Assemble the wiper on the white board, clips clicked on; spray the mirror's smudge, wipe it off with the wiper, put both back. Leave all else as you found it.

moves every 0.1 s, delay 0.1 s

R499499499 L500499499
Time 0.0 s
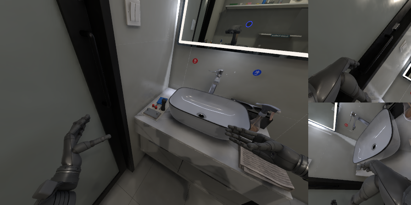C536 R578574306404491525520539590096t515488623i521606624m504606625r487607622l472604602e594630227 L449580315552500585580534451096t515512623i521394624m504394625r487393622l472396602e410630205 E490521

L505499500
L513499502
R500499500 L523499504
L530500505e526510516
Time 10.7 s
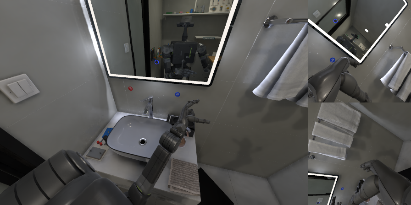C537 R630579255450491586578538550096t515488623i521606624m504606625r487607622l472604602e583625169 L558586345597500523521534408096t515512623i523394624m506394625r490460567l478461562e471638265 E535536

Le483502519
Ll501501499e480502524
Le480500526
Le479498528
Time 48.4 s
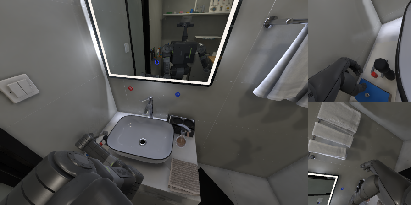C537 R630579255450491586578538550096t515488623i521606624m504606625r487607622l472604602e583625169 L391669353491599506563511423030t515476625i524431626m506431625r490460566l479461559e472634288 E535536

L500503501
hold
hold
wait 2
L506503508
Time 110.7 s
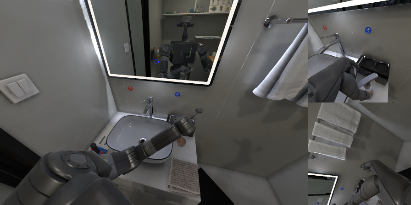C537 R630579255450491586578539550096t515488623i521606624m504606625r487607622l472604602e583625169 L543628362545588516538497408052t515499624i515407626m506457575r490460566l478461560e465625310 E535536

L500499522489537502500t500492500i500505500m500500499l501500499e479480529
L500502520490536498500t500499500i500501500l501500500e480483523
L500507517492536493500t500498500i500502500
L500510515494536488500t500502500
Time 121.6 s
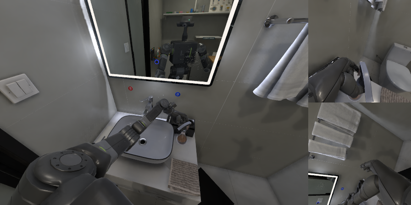C537 R630579255450491586578539550096t515488623i521606624m504606625r487607622l472604602e583625169 L551640364529570435412493452024t515479624i515426626m506455562r490457556l478458551e466611325 E535536

hold
hold
hold
hold
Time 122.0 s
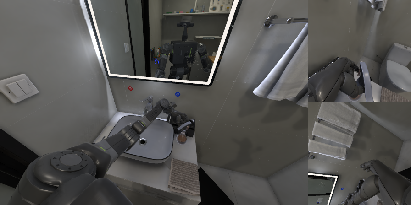C537 R630579255450491586578539550096t515488623i521606624m504606625r487607622l472604602e583625169 L551640364529570435413493452024t515479624i515426626m506455562r490457556l478458551e466611325 E535536

L498505500497499501500
L498510499495499502500
L498512499495499502500
L499509500
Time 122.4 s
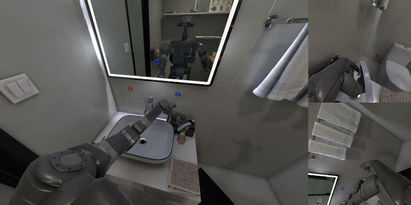C537 R630579255450491586578539550096t515488623i521606624m504606625r487607622l472604602e583625169 L550643363529568432413489452024t514479624i515426626m506455562r490457556l478458551e467611325 E535536

L499506500
L500504500
hold
hold
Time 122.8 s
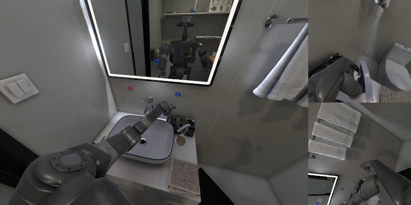C537 R630579255450491586578539550096t515488623i521606624m504606625r487607622l472604602e583625169 L550645364529567432413488451024t516479624i515427626m506455562r490457556l478458551e468611325 E535536

hold
L499499501
hold
hold
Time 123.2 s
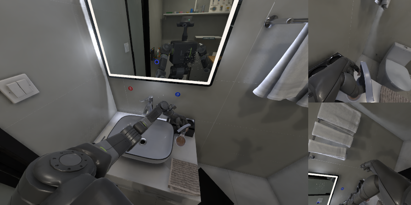C537 R630579255450491586578539550096t515488623i521606624m504606625r487607622l472604602e583625169 L550645364529567432413488451024t515479624i515427626m506455562r490457556l478458551e468611325 E535536

hold
L499499500
hold
hold
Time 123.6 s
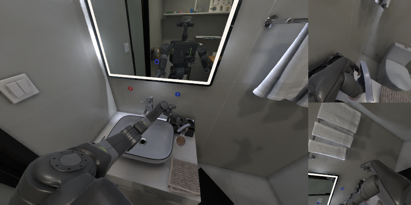C537 R630579255450491586578539550096t515488623i521606624m504606625r487607622l472604602e583625169 L550645364529567432413488451024t515479624i515427626m506455562r490457556l478458551e468611325 E535536

hold
Lt501487498i502515497
Lt500494499i501507499
Lt500499500i499500500
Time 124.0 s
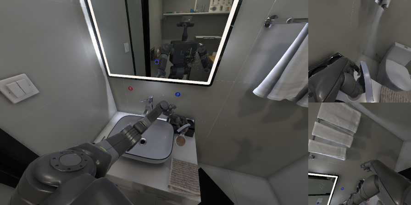C537 R630579255450491586578539550096t515488623i521606624m504606625r487607622l472604602e583625169 L550645364529567432413488451024t515480624i515426626m506455562r490457556l478458551e468611325 E535536

Lt500500499i500499500
Lt501499500i500501500
Lt501499500i500502500
Lt501500500i500501500
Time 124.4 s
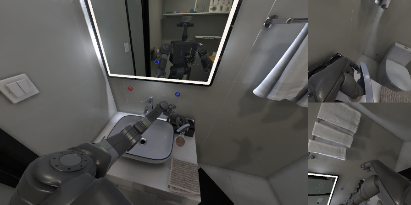C537 R630579255450491586578539550096t515488623i521606624m504606625r487607622l472604602e583625169 L550645364529567432413488451032t514485624i515420626m506455562r490457556l478458551e468611325 E535536

Lt501504500i500497499m500501505r500501502l500501501
Lt501504500m500501506r500502506l501502505
Lt501504500i500497499m500500506r500501505l500502504
Lt500501500i500499500m500500506r500501503l501502504
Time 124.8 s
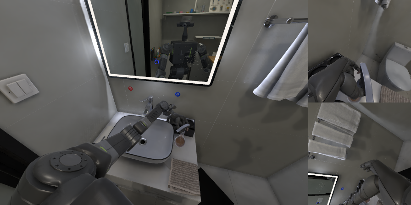C537 R630579255450491586578539550096t515488623i521606624m504606625r487607622l472604602e583625169 L550645364529567432413488451037t515488624i515418625m506456567r490459560l479460554e468611325 E535536

L498495504t500505500i500495500m500500505r500502503l501502503
L495490510t500510500i500490500m500501504r500502503
L492485516t500510500r500501503l500500502
L491483518t500503500i500498500m500500502r500499503l500499502
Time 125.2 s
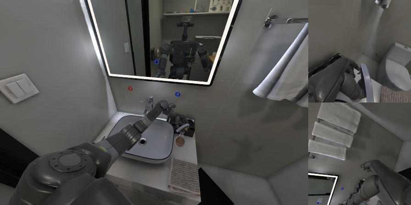C537 R630579255450491586578539550096t515488623i521606624m504606625r487607622l472604602e583625169 L549643367529567432413488451048t515496624i515410625m506456573r490461563l479462558e468608327 E535536

L490482514500495501500t500490500i500511500m500500501
L490484506501487503500t500488500i500514500
L490485496503479505500t500489500i500511500
L491485490504473506500t500497500
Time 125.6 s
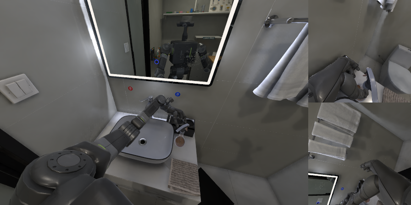C537 R630579255450491586578539550096t515488623i521606624m504606625r487607622l472604602e583625168 L545636371535569437421486441036t515489624i515420625m506456574r490460566l479461559e460610326 E535536

L493485486504470506500t500498500
L496486482505467506500t500498500
L499487479506464507500t500501500i500501500
L501487477507462507500t501496500i501506500m500500499r500500499l500500499e504520477
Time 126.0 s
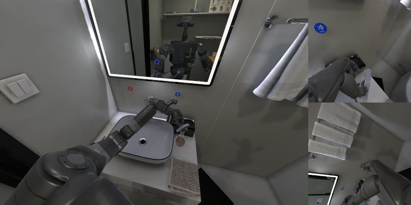C537 R630579255450491586578538550096t515488623i521606624m504606625r487607622l472604602e583625169 L544631366551577462457485411031t515485624i515423625m506456574r490460566l479461559e448619317 E535536

L502487478507461506500t500498500i500501500m501500500r499500500l500500501
L502488479506461506500t500494500i500504500m500500499l500499500
L503489481506462507500t500499500i500497500m500500501r500500501l500500501
L504492484505467506500t500501500
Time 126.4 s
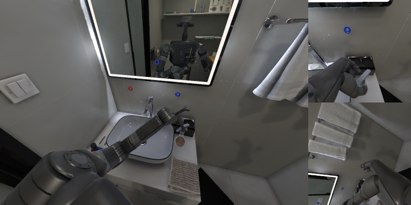C537 R630579255450491586578538550096t515488623i521606624m504606625r487607622l472604602e583625169 L544627358554584501512493401025t515482625i515426625m506456574r490460566l479461559e460626309 E535536

L505496487504474505500t500502500
L504501493502484503500
L504503498501492502500
L501503501
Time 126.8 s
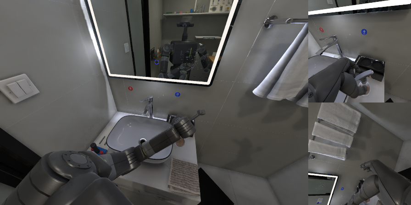C537 R630579255450491586578539550096t515488623i521606624m504606625r487607622l472604602e583625169 L545625355546586522543500410029t515483625i515423625m506457575r490460566l479461560e470627305 E535536

hold
hold
hold
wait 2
L493499507500501500500e492498506
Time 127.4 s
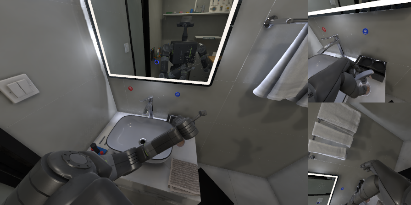C537 R630579255450491586578539550096t515488623i521606624m504606625r487607622l472604602e583625169 L546626355545587522544500410029t515483625i515423625m506457575r490460566l479461560e470627305 E535536

L487499513
L487502514499501500500
L493507511
L501512508
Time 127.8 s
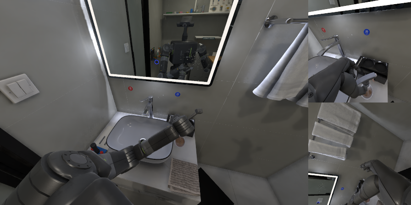C537 R630579255450491586578538550096t515488623i521606624m504606625r487607622l472604602e583625169 L542627359545587521543500410029t515483625i515423625m506457575r490460566l479461560e466626307 E535536

L507516506
L509517505
L508516504
L505512503
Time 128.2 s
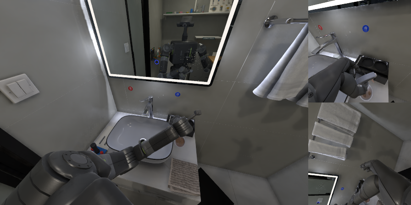C537 R630579255450491586578539550096t515488623i521606624m504606625r487607622l472604602e583625169 L545633361545587521543500410029t515483625i515423625m506457575r490460566l479461560e467627306 E535536

L503507502t500496500i500502500
L501503502t500494500i500504500
L500501501i500505500
Lt500495500i500504500
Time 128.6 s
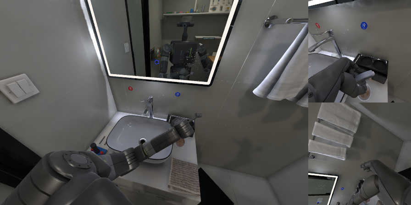C537 R630579255450491586578539550096t515488623i521606624m504606625r487607622l472604602e583625169 L546636362545587521543500410023t515479625i515426625m506457575r490460566l479461560e467627305 E535536

Lt500496500i500504500
Lt500496500i500504500
Lt500495500i500504500
L499499501t500495500i500504500
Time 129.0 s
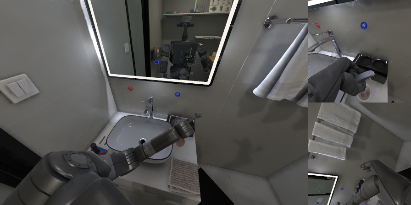C537 R630579255450491586578539550096t515488623i521606624m504606625r487607622l472604602e583625169 L546636362545587521543500410016t515474625i516430625m506457575r490460566l479461560e467627305 E535536

Lt500495500i500504500
Lt500495500i500504500
Lt500495500i500504500
Lt500495500i500505500
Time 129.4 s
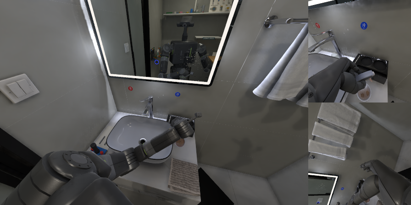C537 R630579255450491586578539550096t515488623i521606624m504606625r487607622l472604602e583625169 L546636362545587521543500410008t515468625i516435625m506457575r490460566l479461560e467627305 E535536

Lt500495500i500505500
Lt500499500i500505500
Lt500493497i500506498m500500499r500500499l500500499
Lt501485494i502513495m500500497r500500497l501500497
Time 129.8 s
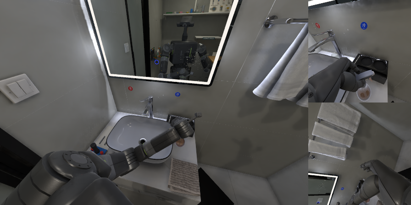C537 R630579255450491586578539550096t515488623i521606624m504606625r487607622l472604602e583625169 L546636362545587521543500410004t515466625i515439626m506457575r490460566l479461560e467627305 E535536

Lt502478491i503518492
Lt502480492i503518493m500500497r500500497l501499497
L499499500500502499500t502480493m500500497r500500497l501500497
L499499501500508499500m500500497r500500497
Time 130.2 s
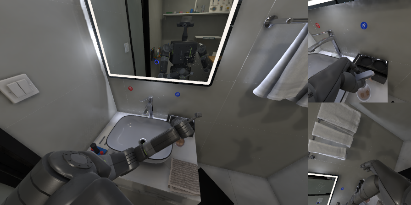C537 R630579255450491586578539550096t515488623i521606624m504606625r487607622l472604602e583625169 L546636362545587521543500410001t515464624i515439625m506456572r490460563l479461557e467627305 E535536

L499498502500516500500m500500497r500500497l500500498e480497509
L498498503500526500500
L499498504500535500500m500500497r500499497l500500498
L499498504500539500500e460482523
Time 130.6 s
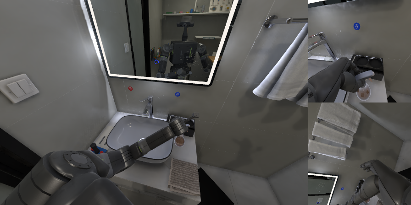C537 R630579255450491586578539550096t515488623i521606624m504606625r487607622l472604602e583625169 L546636362549587507515499401001t515464624i515439625m506456568r490460560l479460554e455625310 E535536

L500498504500540500500t503481493m500500497r500499498l500499498
L500499504500541500500
L500499504500540499500m500500497r499499499
L500499504499537499500
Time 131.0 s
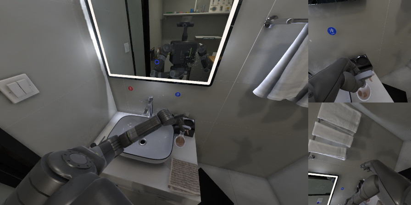C537 R630579255450491586578538550096t515488623i521606624m504606625r487607622l472604602e583625169 L546636362544587479458499409002t515464624i515439625m507456565r490459557l479460552e444615321 E535536

L501499503500532499500m500499498r500499499l500499499
L501499502500524499500
L501499501500515499500
L500499501500507500500
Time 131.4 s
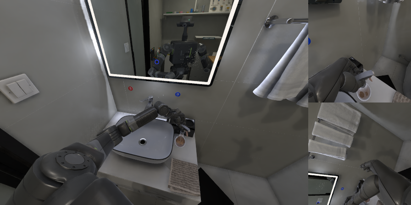C537 R630579255450491586578539550096t515488623i521606624m504606625r487607622l472604602e583625169 L546636362533587463425500433002t515464624i515439625m507455562r490458556l478459551e446609326 E535536

hold
hold
hold
Lt501490497i501509497
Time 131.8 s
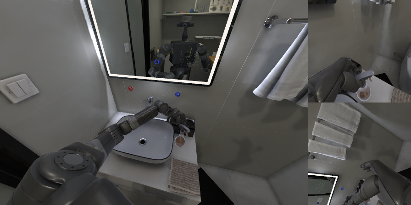C537 R630579255450491586578539550096t515488623i521606624m504606625r487607622l472604602e583625169 L546636363532587462423500436002t515464624i515439625m507455562r490458556l478459551e446609326 E535536

Lt501500500i500501500
Lt500501500i500499500
Lt500501500i500499500
Lt500502500i500498500
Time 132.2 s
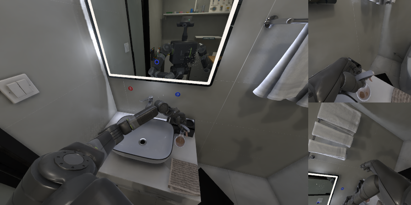C537 R630579255450491586578539550096t515488623i521606624m504606625r487607622l472604602e583625169 L546636363532587462423500436005t515466625i515437625m507455562r490458556l478459551e446609326 E535536

Lt500502500i500498500
Lt500508500i500494500m500501504r500500503l500500502
Lt500507500i500496500r500501504l500501503
Lt500505500m500501508r500503505l501502506
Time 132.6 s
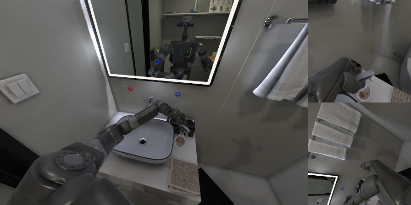C537 R630579255450491586578539550096t515488623i521606624m504606625r487607622l472604602e583625169 L546636363532587462423500436012t515471625i515433625m507456565r490458558l478459552e446609326 E535536

Lm500501507r500501505
L498494502t500504500i499496500m500500506r500500504l500500503
L494485506t500510500i499491500m500500502r500499503l500500502
L492479509t501511500i500490500m499500502r500500502l500500502
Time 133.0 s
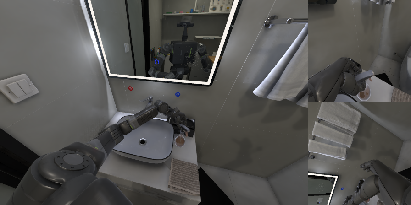C537 R630579255450491586578539550096t515488623i521606624m504606625r487607622l472604602e583625169 L546635363532587462423500436018t515476625i515430626m507457573r490459564l479460557e446608327 E535536

L492480509t500508500r500500502
L495486506t500504500
L497492503
L499498501
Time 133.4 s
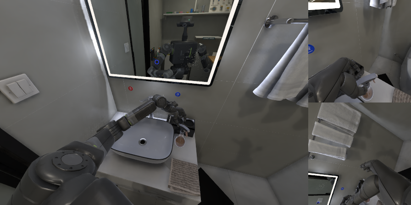C537 R630579255450491586578538550096t515488623i521606624m504606625r487607622l472604602e583625169 L543628366532587462423500436032t515485625i515421626m506457574r491459566l479460559e445605329 E535536

hold
hold
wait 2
Le508510494
Le516519488
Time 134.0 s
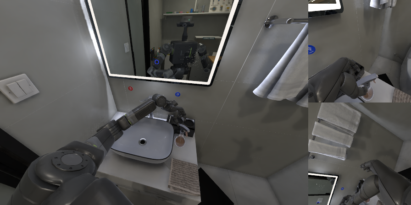C537 R630579255450491586578539550096t515488623i521606624m504606625r487607622l472604602e583625169 L543628366532587462423500436032t515486625i515421626m506457574r491459566l479460559e446606328 E535536

Le521522485
Le523520484
Le525518484
Le527517484
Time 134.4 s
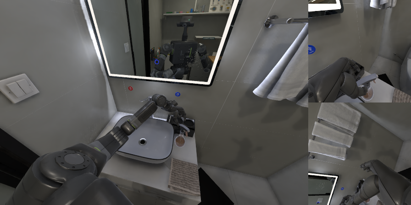C537 R630579255450491586578538550096t515488623i521606624m504606625r487607622l472604602e583625169 L543628366532587462423500436032t515486625i515421626m506457574r491459566l479460559e455615322 E535536

Le528515484
Le524510487
hold
hold
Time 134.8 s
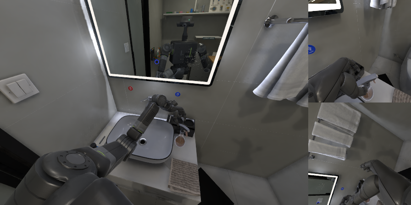C537 R630579255450491586578539550096t515488623i521606624m504606625r487607622l472604602e583625169 L543627366532587462423500436032t515486625i515421626m506457574r491459566l479460559e464620316 E535536

hold
hold
hold
Lt500501500i500498500m500500501
